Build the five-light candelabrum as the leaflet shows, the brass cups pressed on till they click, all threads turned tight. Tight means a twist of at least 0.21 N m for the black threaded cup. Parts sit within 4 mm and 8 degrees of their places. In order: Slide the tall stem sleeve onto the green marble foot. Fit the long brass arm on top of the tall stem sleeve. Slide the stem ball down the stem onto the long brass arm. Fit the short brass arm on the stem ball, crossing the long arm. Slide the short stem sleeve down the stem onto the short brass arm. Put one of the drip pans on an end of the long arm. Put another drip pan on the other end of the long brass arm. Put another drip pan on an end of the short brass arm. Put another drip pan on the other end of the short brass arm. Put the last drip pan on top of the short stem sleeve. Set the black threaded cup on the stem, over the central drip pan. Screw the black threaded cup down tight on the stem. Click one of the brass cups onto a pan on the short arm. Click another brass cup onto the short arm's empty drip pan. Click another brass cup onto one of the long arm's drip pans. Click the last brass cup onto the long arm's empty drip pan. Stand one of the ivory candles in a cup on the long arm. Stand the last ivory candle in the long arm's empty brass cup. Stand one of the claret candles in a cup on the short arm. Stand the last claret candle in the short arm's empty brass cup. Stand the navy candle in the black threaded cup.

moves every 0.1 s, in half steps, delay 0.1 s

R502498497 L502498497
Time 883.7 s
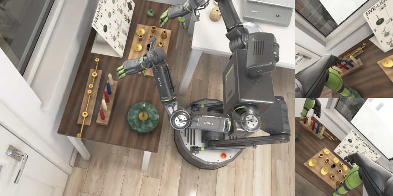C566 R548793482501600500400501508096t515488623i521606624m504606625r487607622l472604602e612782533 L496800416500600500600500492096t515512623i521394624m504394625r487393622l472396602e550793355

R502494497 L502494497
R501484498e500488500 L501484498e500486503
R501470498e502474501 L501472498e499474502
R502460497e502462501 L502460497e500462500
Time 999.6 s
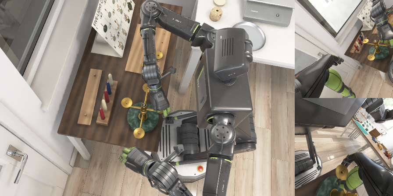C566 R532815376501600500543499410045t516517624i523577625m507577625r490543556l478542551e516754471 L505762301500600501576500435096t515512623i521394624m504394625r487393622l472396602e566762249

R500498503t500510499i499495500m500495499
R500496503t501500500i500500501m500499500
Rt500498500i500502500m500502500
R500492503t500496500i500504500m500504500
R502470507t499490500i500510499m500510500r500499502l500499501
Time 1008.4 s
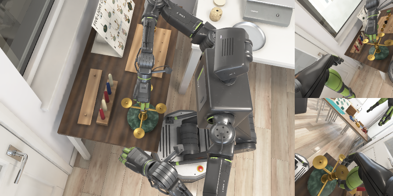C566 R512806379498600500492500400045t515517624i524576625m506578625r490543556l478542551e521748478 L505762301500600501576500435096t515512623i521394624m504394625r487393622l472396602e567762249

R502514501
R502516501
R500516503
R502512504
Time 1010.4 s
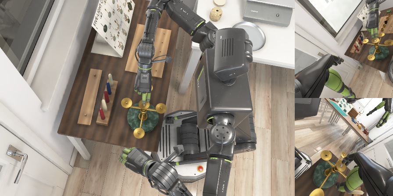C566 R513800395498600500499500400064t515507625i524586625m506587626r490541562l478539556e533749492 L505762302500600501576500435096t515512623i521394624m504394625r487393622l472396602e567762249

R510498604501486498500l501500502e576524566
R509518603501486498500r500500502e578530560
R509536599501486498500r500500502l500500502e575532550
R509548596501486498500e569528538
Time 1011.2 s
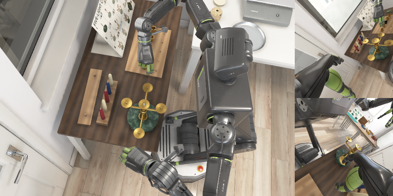C566 R516813436500600499518499402065t515507625i523586625m506587626r490540566l479539559e561759510 L505762302500600501576500435096t515512623i521394624m504394625r487393622l472396602e567762249

R507552592500488500500
R507552592501488498500
R508550593503486500500
R508546593502486501500
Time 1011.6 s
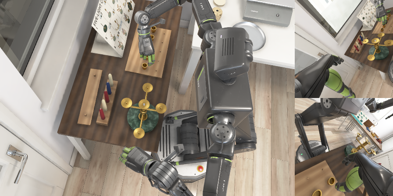C566 R518827459500600499529500404065t515507625i523586625m506587626r490540566l479539559e572763514 L505762302500600501576500435096t515512623i521394624m504394625r487393622l472396602e567762249

R508544593502486501500
R507542595503486500500
R508542598503486500500
R508542590500488500500
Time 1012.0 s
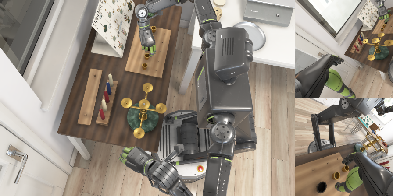C566 R519835477500600500537500407065t515507625i523586625m506587626r490540566l479539559e575764514 L505762302500600500576500435096t515512623i521394624m504394625r487393622l472396602e567762249

R507540565500490500500e490500500
R503534537
R499518514
hold
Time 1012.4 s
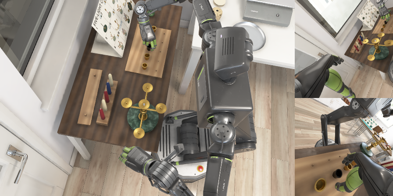C566 R520844490500600499543500409065t515507625i523586625m506587626r490540566l479539559e573765514 L505762302500600500576500435096t515512623i521394624m504394625r487393622l472396602e567762249

R501498498
hold
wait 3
R500498497
hold
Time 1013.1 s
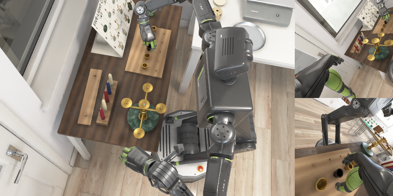C566 R520844490500600500542500409065t515507625i523586625m506587626r490540566l479539559e573765514 L505762302500600500576500435096t515512623i521394624m504394625r487393622l472396602e567762249

hold
hold
R501512498t500504500i500495500m500495500
R501526498
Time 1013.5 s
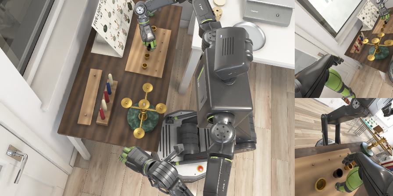C566 R520844490500600500542500409064t515507625i523586625m506587626r490540566l479539559e573765514 L505762302500600500576500435096t515512623i521394624m504394625r487393622l472396602e567762249

R501530498t500504500i500495500m500495500
R500526500t500504500i500496500m500495500
R500514500t500504500
Rt500504500
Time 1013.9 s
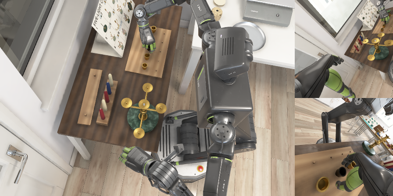C566 R520851489500600500543500409051t515513625i523579625m506579626r490540566l479539559e570766513 L505762302500600500576500435096t515512623i521394624m504394625r487393622l472396602e567762249

Rt500504500i500497500m500497499
Rt500499500i501500500m500499500
Rt500505500i500495500m500494500
Rt500512500i500488500m500488500
Ri500488500m500488500
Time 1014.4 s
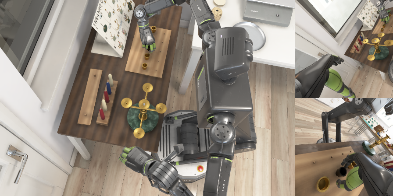C566 R520851489500600500543500409042t515517625i524575625m506574625r490540566l479539559e570766513 L505762302500600500576500435096t515512623i521394624m504394625r487393622l472396602e567762249

Rt500512500i500489500m500495500
Rt500505500i500494500m500495500
Rt500506498i499497499m500497499r500500499
R503500500t502513495i499494497m500493497r500500497l500500498
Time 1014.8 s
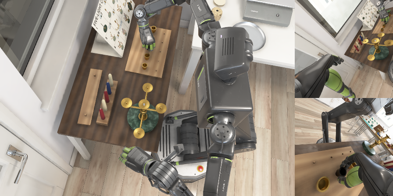C566 R520851489500600500543500409025t515526625i524566626m506565626r490540566l479539559e570766513 L505762302500600500576500435096t515512623i521394624m504394625r487393622l472396602e567762249

Rt502520493i498491496m499491495l501500497
R501494498m499492496r500500497
R502470497t501513497i499492498m500494498r500500497l501501497
R506446492500498500500r500500497
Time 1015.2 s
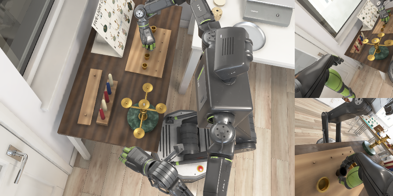C566 R520848489500600500542500409023t515527624i523566625m506564625r490540562l479539556e571766513 L505762302500600500576500435096t515512623i521394624m504394625r487393622l472396602e567762249

R515432466500494500500r500500497l500500498
R519428437500492500500t501515496r500500497l500500498
R513434418501492498500t502517496i499491498m499493498l500500498
R506440410501490498500t502519495i498490498m499492497r500501498l500501498
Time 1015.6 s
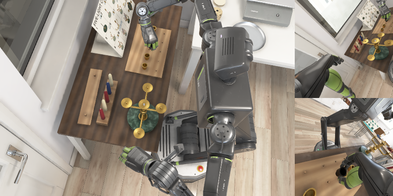C566 R523834478500600500547501412023t515527624i524566625m506564625r491540559l479540553e576763514 L505762302500600500576500435096t515512623i521394624m504394625r487393622l472396602e567762249

R502444407500490500500t502519494i498489497m500491496
R502444407498492499500l500501499
R503444405498492499500m500491497r499501499l500501499e459488492 Le498500499
R503444405500490500500
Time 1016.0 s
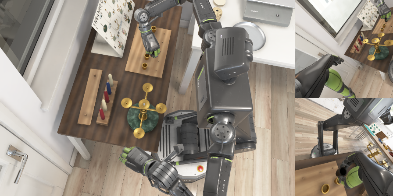C566 R523823460500600501553501415022t515527624i524566625m507564625r491541557l479541552e572763513 L505762302500600500576500435096t515512623i521394624m504394625r487393622l472396602e567762249

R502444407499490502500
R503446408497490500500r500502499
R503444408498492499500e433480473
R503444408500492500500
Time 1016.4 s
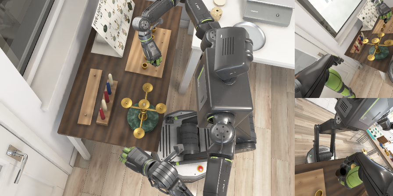C566 R523810436500600501559501420022t515527624i524566625m506564625r490543556l478541551e556759508 L505762302500600500576500435096t515512623i521394624m504394625r487393622l472396602e567762249

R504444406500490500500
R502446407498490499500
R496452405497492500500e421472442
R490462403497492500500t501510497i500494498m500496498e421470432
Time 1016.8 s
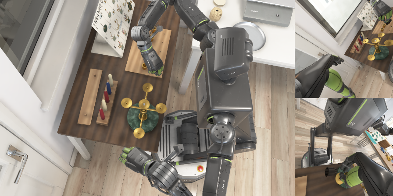C566 R524800418500600501565500424000t517542620i522557623m506557622r490543556l478541551e542755501 L505762302500600501576500435096t515512623i521394624m504394625r487393622l472396602e566762249

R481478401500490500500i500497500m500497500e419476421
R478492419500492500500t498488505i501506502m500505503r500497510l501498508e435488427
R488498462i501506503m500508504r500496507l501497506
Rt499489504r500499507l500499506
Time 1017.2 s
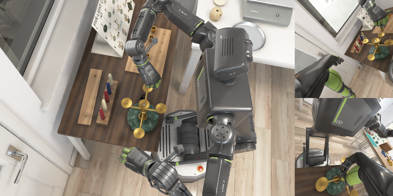C566 R519796398501600501569501428008t515537623i523560625m506559625r490540563l479539557e525749484 L505762301500600501576500435096t515512623i521394624m504394625r487393622l472396602e566762249

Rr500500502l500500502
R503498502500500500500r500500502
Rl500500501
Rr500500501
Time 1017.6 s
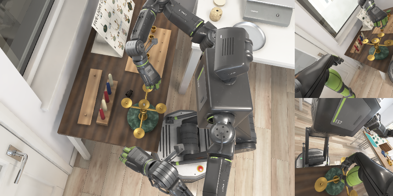C566 R520796399500600501569500428015t515532624i524562626m506562626r490540565l479539559e525749484 L505762302500600500576500434096t515512623i521394624m504394625r487393622l472396602e566762249

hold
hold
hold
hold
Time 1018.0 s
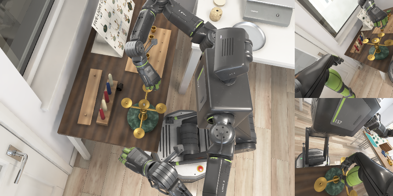C566 R519796399501600501569501428015t515532624i524562626m506562626r490540566l478539559e525749484 L505762301500600501576500435096t515512623i521394624m504394625r487393622l472396602e566762249

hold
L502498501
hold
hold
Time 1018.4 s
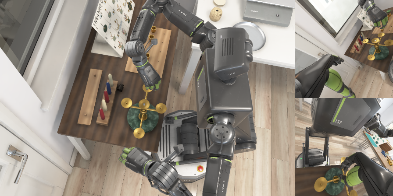C566 R519796399500600501569501428015t515532624i524562626m506562626r490540566l478539559e525749484 L505762301500600501576500435096t515512623i521394624m504394625r487393622l472396602e566762249

hold
R499502504499502502500t500499500i500501499
R484514515498512506500t500487500i500513499m500513499
R467530528498522509500t500482500i500518500m500518500
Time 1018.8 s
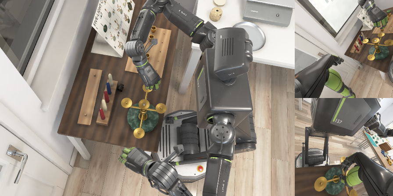C566 R519797399499600501568501426016t515531624i524562625m506563626r490540566l478539559e525749484 L505762301500600501576500435096t515512623i521394624m504394625r487393622l472396602e566762249

R457544535496530512500i500515500
R451552536495534514500t500492500
R451556536494536515500
R454560536495536516500e533518532
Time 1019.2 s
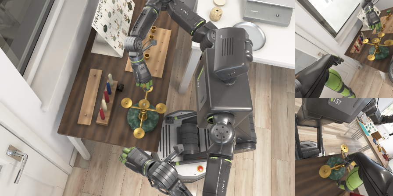C566 R508807406491600499549504413050t515514624i524580625m506580626r490540566l478539559e531754491 L505762302500600501576500435096t515512623i521394624m504394625r487393622l472396602e566762249

R455560534497534515500
R456560532497534515500
R456562532495536516500
R456562532495536516500
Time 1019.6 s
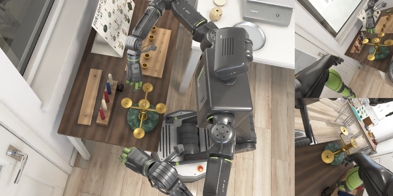C566 R496823414478598501519505402051t515513624i524580625m506580626r490540566l478539559e539760499 L505762301500600501576500435096t515512623i521394624m504394625r487393622l472396602e567762249

R457562531495536516500
R459564529495536516500
R459566529495536516500e506522502
R460564528495534514500
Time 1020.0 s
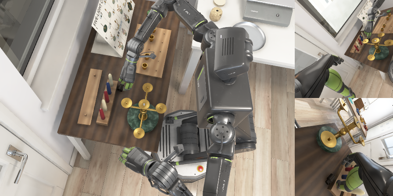C566 R486837421468595505492503400051t515513624i524580625m506580626r490540566l478539559e542766501 L505762302500600501576500435096t515512623i521394624m504394625r487393622l472396602e567762249

R470558520496524512500
R483548513498516509500
R494528505
hold
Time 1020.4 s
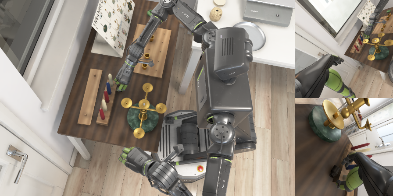C566 R481848424463593508478500402051t515513624i524580625m506580626r490540566l478539559e542772500 L505762302500600501576500435096t515512623i521394624m504394625r487393622l472396602e566762249

hold
hold
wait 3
R502498504
hold
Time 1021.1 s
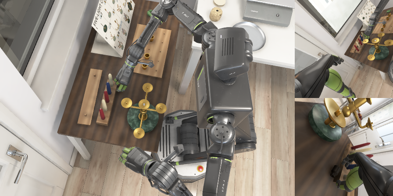C566 R481848424463593508478500402051t515513624i524580625m506580626r490540566l478539559e543772500 L505762301500600501576500435096t515512623i521394624m504394625r487393622l472396602e566762249

hold
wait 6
R502512497
R502524494
R501530496
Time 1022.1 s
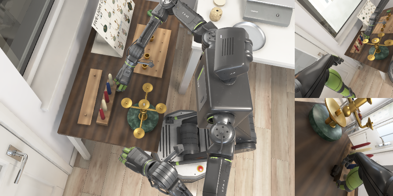C566 R481849424463593508478500402051t515513624i524580625m506580626r490540566l478539559e542772500 L505762302500600501576500435096t515512623i521394624m504394625r487393622l472396602e566762249

R501528498
R502526501
R502520501
R502512501
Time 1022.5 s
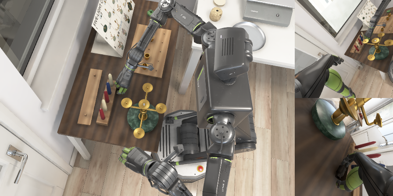C566 R481856423463593508478500402051t515513624i524580625m506580626r490540566l478539559e541777498 L505762301500600501576500435096t515512623i521394624m504394625r487393622l472396602e566762249

hold
hold
Rt500507500i500494500m500494500
Rt500513500i500488500m500488500
Rt500512500i500488500m500487500
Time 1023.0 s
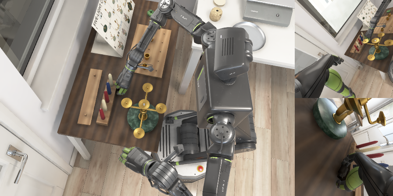C566 R481857423463593508478500402044t515517625i524577625m506576626r490540566l478539559e541777498 L505762301500600501576500435096t515512623i521394624m504394625r487393622l472396602e566762249

Rt500504500i500496500m500499499
Rt500507498i499499499m500499498r500500499l501500499
Rt501517495i499495498m500495497r500500497l501500497
R504496501t502522493i499490497m500489496
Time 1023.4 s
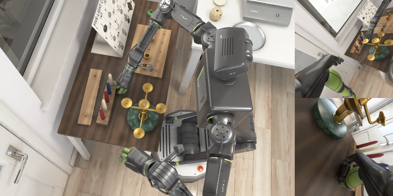C566 R481857423463593508478500402032t515524624i523571625m506571625r490540565l479539559e541777498 L505762301500600501576500435096t515512623i521394624m504394625r487393622l472396602e566762249

R512486501t502519494r500500497l501500497
R516474502t502520494i499487497m499486496r500500497
R520470503r500500497l500500498
R523470502498502499500r500500497l500500498
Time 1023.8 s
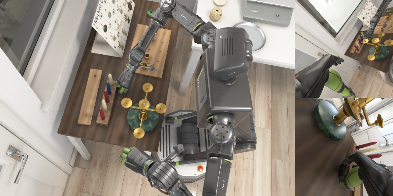C566 R483854423463593508479500402027t516527623i523569624m507570625r490540561l479539555e543775500 L505762301500600501576500435096t515512623i521394624m504394625r487393622l472396602e567762249

R518470503497506498500r500500497l500500498
R511470506495512496500
R510476507492520491500t501521494m499488496r500501498l500501498
R511484508488526489500
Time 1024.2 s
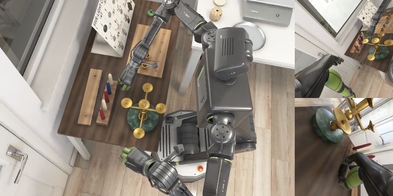C566 R487848424466594508472498404027t516527624i523569624m507569625r491540558l479539553e547774503 L505762301500600501576500435096t515512623i521394624m504394625r487393622l472396602e566762249

R513488509486530489500
R516490512487530488500i500490498r499501499l500501499
R517492510487530488500
R516496509487530488500
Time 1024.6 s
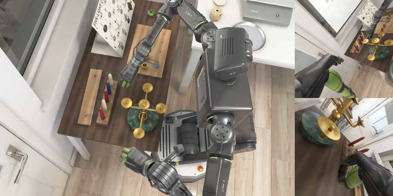C566 R490846426477597505451492413027t515526624i523569625m507569625r490541557l478541551e552776505 L505762302500600501576500435096t515512623i521394624m504394625r487393622l472396602e566762249

R516498512487530488500r500502499l500501500
R516500512486532489500
R516502512486532489500
R516502512485530487500
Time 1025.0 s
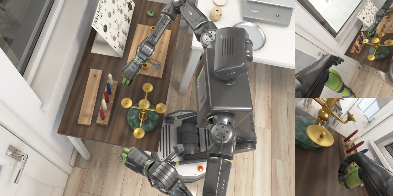C566 R493846428486599499431489429027t515526624i523569625m507569625r490543556l478542551e557777507 L505762302500600501576500435096t515512623i521394624m504394625r487393622l472396602e566762249

R516502512485530487500
R517504510487530488500
R517506510487530488500
R516506512487530488500
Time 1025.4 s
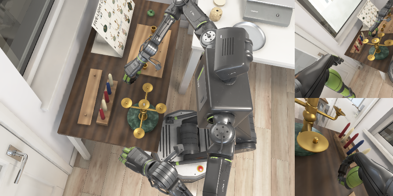C566 R497847430495599490415490447027t515526624i523569625m507569625r490543556l478542551e562778509 L505762302500600501576500435096t515512623i521394624m504394625r487393622l472396602e566762249

R516506512487530488500
R514508511487530488500
R514510511486532489500
R514510511486530489500
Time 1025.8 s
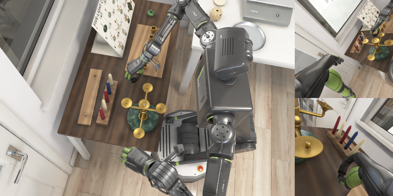C566 R500849432501598481405495469027t515526624i523569625m507569625r490543556l478542551e565779510 L505762302500600501576500435096t515512623i521394624m504394625r487393622l472396602e566762249

R513512509490524490500e506498502
R510512507492520491500
R505508504
hold
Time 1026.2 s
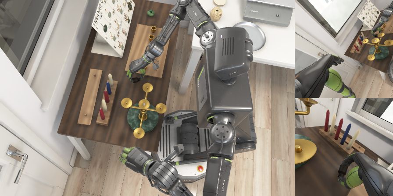C566 R503852434503596472401500487027t515526624i523569625m507569625r490543556l478542551e567780510 L505762302500600501576500435096t515512623i521394624m504394625r487393622l472396602e567762249

R500498500500500500500
hold
hold
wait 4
R503510500
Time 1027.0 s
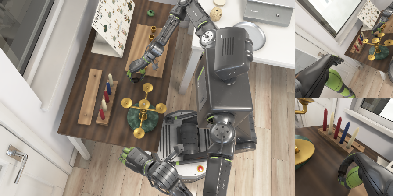C566 R503852434504596473401500487027t515526624i523569625m507569625r490543556l478542551e566780510 L505762302500600501576500435096t515512623i521394624m504394625r487393622l472396602e567762249

R502520501
R502516501
hold
hold
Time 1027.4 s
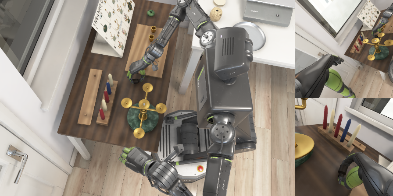C566 R503855434504596472401500487027t515526624i523569625m507569625r490543556l478542551e566781509 L505762302500600501576500435096t515512623i521394624m504394625r487393622l472396602e567762249

hold
R502500501
R502506501
R500510500
R501510498
R502506501
